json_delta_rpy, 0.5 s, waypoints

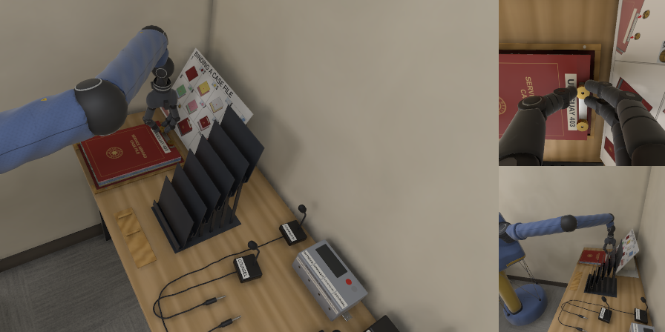R 775 -782 59, -1 1 -100, 48 -87 -2, 11, tips 0 -19 177, 15 14 177, -15 15 177. Base. Camera -248 -946 1014, 67 -13 -73, -1 -98 18

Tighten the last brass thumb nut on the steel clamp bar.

{"arm": {"position": {"x": 2.7, "y": 0.3, "z": 3.1}, "rotation": {"roll": -0.3, "pitch": -0.4, "yaw": 0.4}, "grip": 0.13, "thumb": {"thumb_x": 0.0, "thumb_y": -4.5, "thumb_z": 0.4}, "index": {"index_x": 0.0, "index_y": 4.9, "index_z": 0.2}, "middle": {"middle_x": 0.0, "middle_y": 4.7, "middle_z": 0.4}}}
